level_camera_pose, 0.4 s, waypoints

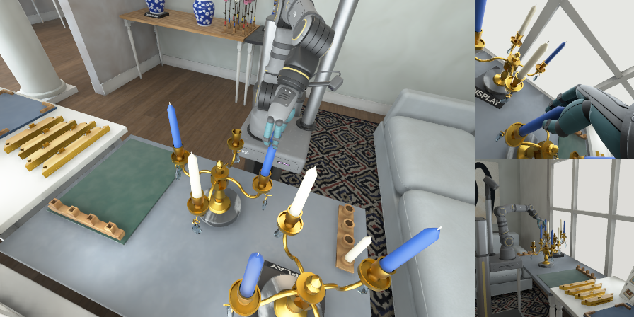R 103 314 382, -2 100 -3, -57 -3 -82, 11, tips 12 26 104, 21 49 106, 6 50 105. Base. Camera 656, 5 70 71, 100 -7 0
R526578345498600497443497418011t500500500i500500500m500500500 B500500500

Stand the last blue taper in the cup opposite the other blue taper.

R525583345498600497443497418000t502512496i498493498m500495498
